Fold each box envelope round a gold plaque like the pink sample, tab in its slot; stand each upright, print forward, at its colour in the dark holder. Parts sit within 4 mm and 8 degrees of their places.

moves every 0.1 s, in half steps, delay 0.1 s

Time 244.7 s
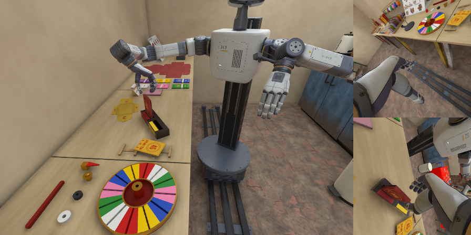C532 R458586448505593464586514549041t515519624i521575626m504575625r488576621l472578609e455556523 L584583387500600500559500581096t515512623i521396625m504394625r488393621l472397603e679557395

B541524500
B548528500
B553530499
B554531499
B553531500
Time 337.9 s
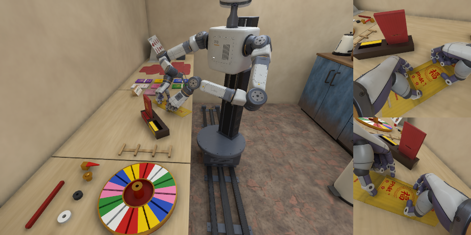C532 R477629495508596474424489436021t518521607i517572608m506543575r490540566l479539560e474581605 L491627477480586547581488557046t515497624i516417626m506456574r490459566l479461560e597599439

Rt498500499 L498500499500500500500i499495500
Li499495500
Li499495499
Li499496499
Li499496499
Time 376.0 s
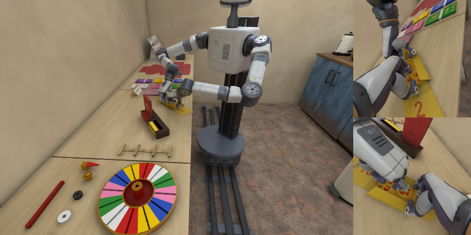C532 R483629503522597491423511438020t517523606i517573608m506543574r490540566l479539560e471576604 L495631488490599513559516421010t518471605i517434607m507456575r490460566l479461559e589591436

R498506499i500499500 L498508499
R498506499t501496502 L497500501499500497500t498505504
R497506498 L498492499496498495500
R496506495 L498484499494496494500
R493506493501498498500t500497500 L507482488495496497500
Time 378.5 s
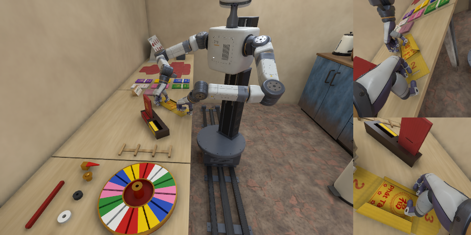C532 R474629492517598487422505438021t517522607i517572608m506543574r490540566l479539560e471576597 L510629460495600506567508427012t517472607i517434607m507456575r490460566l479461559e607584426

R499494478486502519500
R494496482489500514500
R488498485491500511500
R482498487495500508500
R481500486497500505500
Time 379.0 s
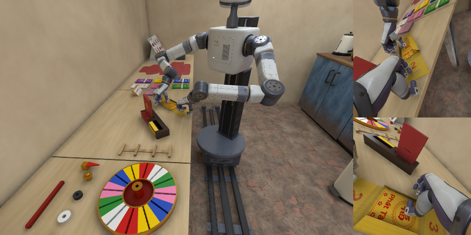C532 R472628487503597476421487440021t517522607i517572608m506543574r490540566l479539560e472580595 L510629460495600506567508427012t517472607i517434607m507456575r490460566l479461559e607584426

R482500484
R482500484
R483500485 L502500501
R486500489 L506500506500496500500
R490498494 L510500511500494500500
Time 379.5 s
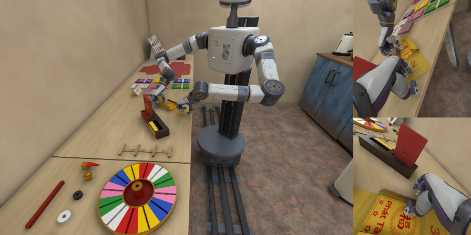C532 R468628483502597476421487440021t517522607i517572608m506543574r490540566l479539560e471580593 L511629460494600506568508427012t517472607i517434607m507456575r490460566l479461559e607584426

R498494503498500503500 L514500516500492500500
R507490511495500504500 L515502517500490500500
R511486521502500497500 L514502516500492500500
R510486525510496487500 L510500514500494500500
R513490529516480482500
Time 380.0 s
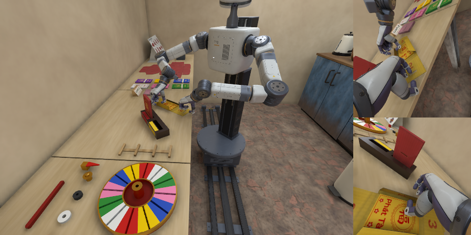C532 R469625486504597477421489439021t517522607i517572608m506543574r490540566l479539560e471578595 L514629464494600505573508432012t517472607i517434607m507456575r490460566l479461559e612585426

R518496532516466482500e489458526
R519500533511472486500
R518500532
R512502522
hold
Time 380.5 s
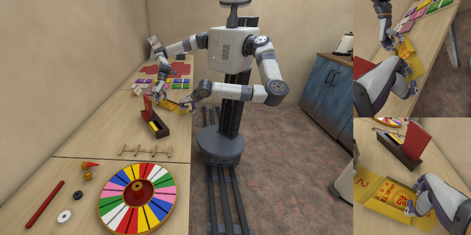C532 R474625494516598486432501426021t517522607i517572608m506543574r490540566l479539560e470572602 L514629464494600505573508432012t517472607i517434607m507456575r490460566l479461559e612585425

L500500500
hold
hold
R496502500510502492500 L501500506
R491506499519506484500 L504500509
R493506503521504482500 L504502512500502500500
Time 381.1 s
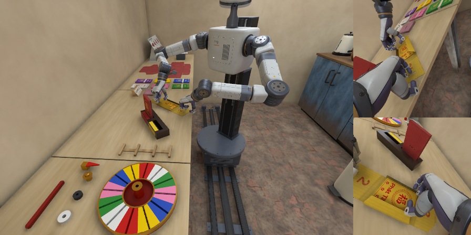C532 R473625494520598490432507427021t517522607i517572608m506543574r490540566l479539560e469571599 L514629465494600505573508432012t517472607i517434607m507456575r490460566l479461559e612585426

R497506508517502485500 L503502514500504500500
R503504514511500490500 L503502514
R508506514507500493500 L503500511
R510506514505500496500 L501500506
R511508512
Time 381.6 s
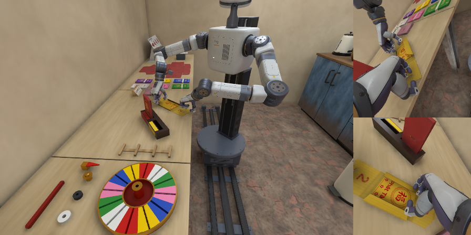C532 R474627497530595501432522430021t517522607i517572608m506543574r490540566l479539560e469571598 L515629468494600505572508431012t517472607i517434607m507456575r490460566l479461559e612585426

R511510509496500502500
R507512507490500508500
R506512506488500511500
R504512505487500513500
R502516504488500511500
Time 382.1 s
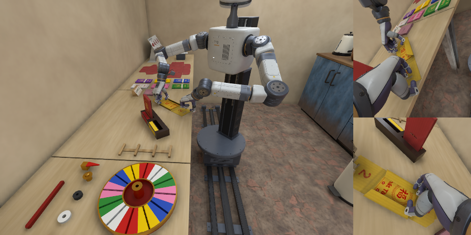C532 R476628499526597496431515429021t517522607i517572607m506543574r490540566l479539560e470572601 L515629468494600505572508431012t517472607i517434607m507456575r490460566l479461559e612585426

R501516503492500509500
R502516501t499499499
R502516501499500502500
R501516503i500501502
hold
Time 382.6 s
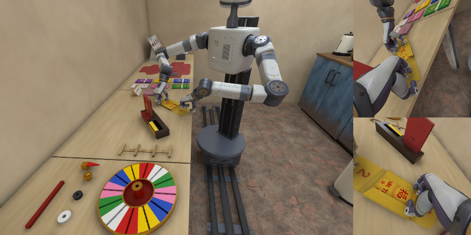C532 R475630499518598489430505428020t517522606i517571606m506543574r490540566l479539560e471574604 L515629468494600505572508431012t517472607i517434607m507456575r490460566l479461559e612585426

Ri499502503
hold
Rt500499501i499503504
hold
Ri499503504
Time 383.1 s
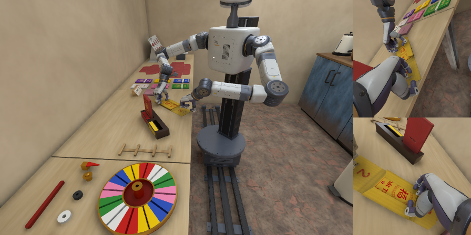C532 R475629499518598488430504428021t516521606i517571607m506543574r490540566l479539560e471574604 L515629468494600505572508431012t517472607i517434607m507456575r490460566l479461559e612585426

hold
Ri499504504
hold
hold
Rt500501500
hold
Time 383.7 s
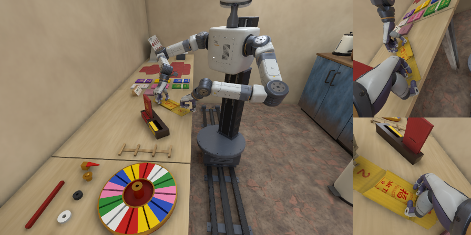C532 R475629499517598488430504428021t516521607i517571608m506543574r490540566l479539560e471574605 L515629468494600505572508431012t517472607i517434607m507456575r490460566l479461559e612585426

Ri499504504
hold
Ri499505504
Ri499505503
hold
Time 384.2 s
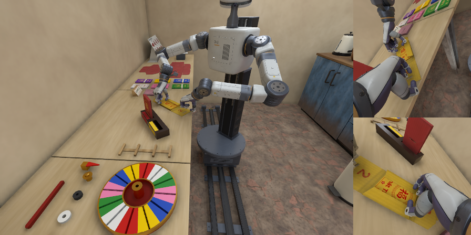C532 R475629499517598488430504428021t516522607i516573608m506543574r490540566l479539560e471574605 L515629468494600505572508431012t517472607i517434607m507456575r490460566l479461559e612585426

hold
Ri499502502
hold
Ri499500502
R503510502501506498500
R504502500499512502500i500499502
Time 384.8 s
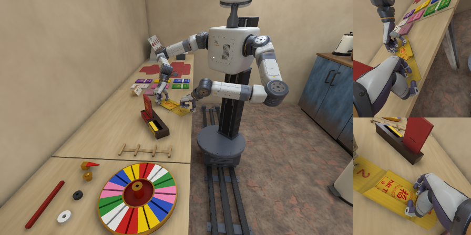C532 R475629498517598488430504428022t516522607i516575608m506543574r490540566l479539560e471574605 L515629468494600505572508431012t517472607i517434607m507456575r490460566l479461559e612585426

R501494491492512509500e500504496
R497488479484506518500i500498500 L498500499
R493488465480504521500
R491496457485506517500i500499498
R488500459493506507500
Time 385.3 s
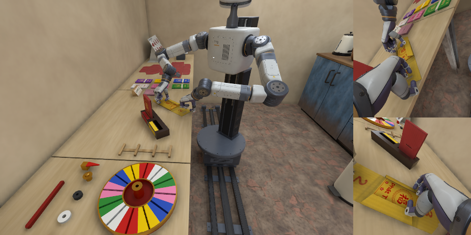C532 R474627493505597477426488434021t516522607i516573609m506543574r490540566l479539560e472578602 L515629468494600505572508431012t517472607i517434607m507456575r490460566l479461559e612585426

R483504466
R481502474501502498500i500500499
R482500479
R480500483
R480500483
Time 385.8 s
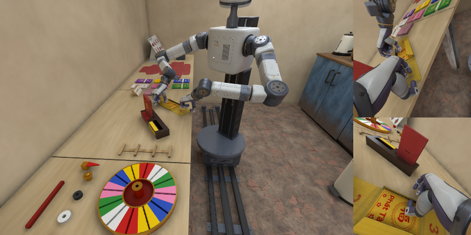C532 R470628486503597475424486436021t516522607i517572607m506543574r490540566l479539560e471579596 L515629468494600505572508431012t517472607i517434607m507456575r490460566l479461559e612585426

R481500481
R482500484
R487500487
R489500491
R497498501498500503500
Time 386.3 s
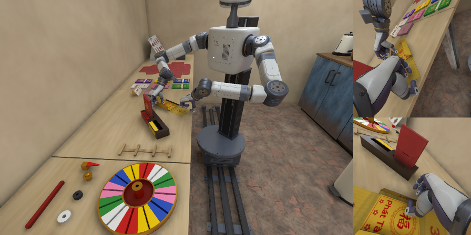C532 R466628482503597475424486436021t516522607i517572607m506543574r490540566l479539560e471579593 L515629468494600505572508431012t517472607i517434607m507456575r490460566l479461559e612585426

R507492511497500505500e498492515
R514488523501500498500
R515484528509498489500
R515488533516486482500
R518492532519470481500
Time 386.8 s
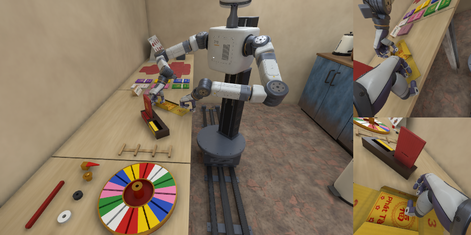C532 R468626486505597477424488436021t516522607i517572607m506543574r490540566l479539560e470576596 L515629468494600505572508431012t517472607i517434607m507456575r490460566l479461559e612585426

R514498527515472483500
R509502520512484489500
R503502511
R501502506
hold
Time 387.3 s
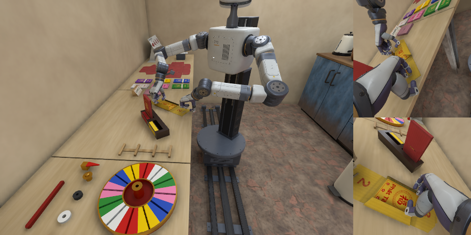C532 R471625492519598490436505424021t516522607i517573607m506543574r490540566l479539560e469571599 L515629468494600505572508431012t517472607i517434607m507456575r490460566l479461559e612585426

hold
hold
R496502500502502497500 L482502517502494501500
R493502500506502494500 L465504533502490501500
R490502501506502494500 L457508542502492501500
